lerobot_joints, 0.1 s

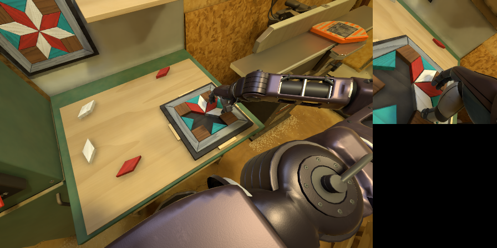R joints 99 101 -119 135 46 -49 49, 356 -334 67, 0 0 -100, 100 0 0, 48, tips 12 9 104, 20 69 106, 5 70 106, -8 35 51, -18 34 46. Torso joints 559. Base. Head -32 58. Camera 108 -39 525, 45 -28 -85, -53 -85 0
{"j1.pos": 98.9, "j2.pos": 101.0, "j3.pos": -118.9, "j4.pos": 134.7, "j5.pos": 46.1, "j6.pos": -49.2, "j7.pos": 49.3, "grip.pos": 60, "thumb_x.pos": 12.0, "thumb_y.pos": 8.8, "thumb_z.pos": 104.4, "index_x.pos": 19.9, "index_y.pos": 69.4, "index_z.pos": 105.6, "middle_x.pos": 5.0, "middle_y.pos": 69.7, "middle_z.pos": 105.5, "ring_x.pos": -8.0, "ring_y.pos": 34.5, "ring_z.pos": 50.7, "little_x.pos": -18.3, "little_y.pos": 33.6, "little_z.pos": 45.8, "t1.pos": 558.8, "forward.pos": 0.0, "left.pos": 0.0, "turn_left.pos": 0.0, "pan.pos": -31.9, "tilt.pos": 58.1}

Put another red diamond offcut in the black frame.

{"j1.pos": 99.5, "j2.pos": 95.5, "j3.pos": -117.6, "j4.pos": 131.7, "j5.pos": 47.6, "j6.pos": -50.5, "j7.pos": 52.0, "grip.pos": 59, "thumb_x.pos": 12.1, "thumb_y.pos": 9.2, "thumb_z.pos": 104.4, "index_x.pos": 19.9, "index_y.pos": 69.1, "index_z.pos": 105.6, "middle_x.pos": 5.0, "middle_y.pos": 70.1, "middle_z.pos": 105.6, "ring_x.pos": -8.0, "ring_y.pos": 34.5, "ring_z.pos": 52.5, "little_x.pos": -18.2, "little_y.pos": 33.3, "little_z.pos": 48.9, "t1.pos": 558.8, "forward.pos": 0.1, "left.pos": 0.0, "turn_left.pos": 0.0, "pan.pos": -31.9, "tilt.pos": 58.1}
